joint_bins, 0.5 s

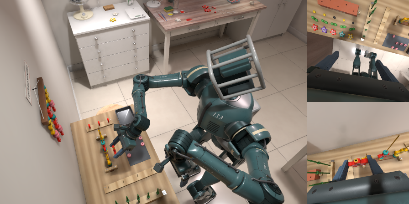R joints 87 23 -81 96 46 -84 -107, 597 -54 211, 71 0 -71, -2 -100 -1, 55. L joints 130 43 -98 94 121 -107 54, 416 206 369, 0 0 -100, 0 -100 0, 110. Torso joints 352. Base. Camera 632 484 1165, -27 -59 -76, -91 40 0

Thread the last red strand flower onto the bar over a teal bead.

140 179 147 145 157 131 90 105 128 128 128 128 128 128 128 255 128 128 128 128
